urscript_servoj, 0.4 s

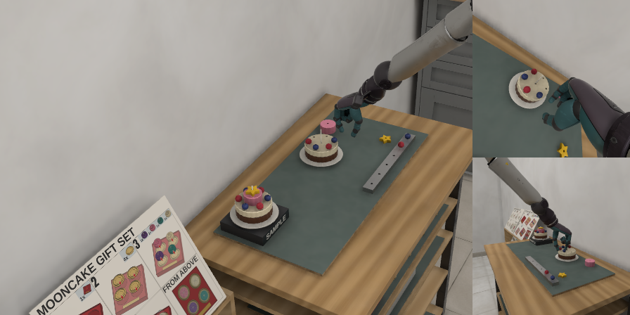R joints 10 48 14 88 -34 8 22, 676 24 92, 1 0 -100, 100 10 1, 14, tips 15 27 124, 15 67 125, 7 43 72, -10 41 62, -21 40 57. Torso joints 698. Camera -394 1334 1191, 63 -52 -57, -68 -73 -8
servoj([0.1792, 0.8439, 0.2485, 1.5425, -0.5899, 0.1437, 0.3862])
rq_move(219)
set_thumb([0.015, 0.027, 0.124])
set_index([0.015, 0.067, 0.125])
set_middle([0.007, 0.043, 0.072])
set_ring([-0.010, 0.041, 0.062])
set_little([-0.021, 0.040, 0.057])
set_torso([0.698])

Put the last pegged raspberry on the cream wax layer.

servoj([0.5545, 0.7985, 0.4701, 1.7621, -0.6798, 0.0581, 0.1657])
set_middle([0.006, 0.044, 0.074])
set_ring([-0.010, 0.041, 0.065])
set_little([-0.021, 0.040, 0.058])
